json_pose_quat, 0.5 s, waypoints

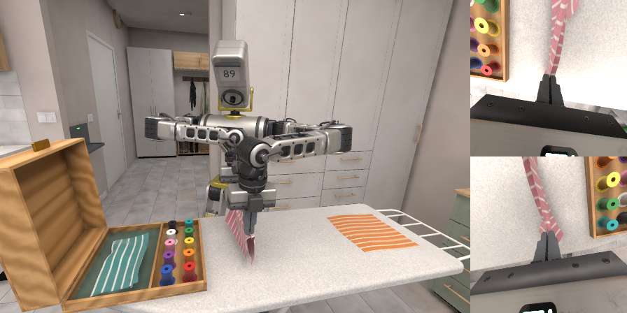R 374 121 986, 14 8 -99, 49 -87 0, 2. L 497 191 987, -7 -4 -100, -48 87 0, 2. Base. Camera 973 299 1310, -92 -29 -26, -31 95 2
{"right": {"position": [0.374, 0.121, 0.986], "rotation": [0.020, -0.964, -0.253, -0.080], "gripper": 0.002}, "left": {"position": [0.497, 0.191, 0.987], "rotation": [0.037, 0.250, -0.967, 0.010], "gripper": 0.002}, "base": [0.000, 0.000, 0.000]}

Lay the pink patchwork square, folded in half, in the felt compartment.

{"right": {"position": [0.399, 0.111, 1.043], "rotation": [0.023, -0.951, -0.298, -0.080], "gripper": 0.000}, "left": {"position": [0.515, 0.191, 1.043], "rotation": [0.037, 0.293, -0.955, 0.012], "gripper": 0.000}}
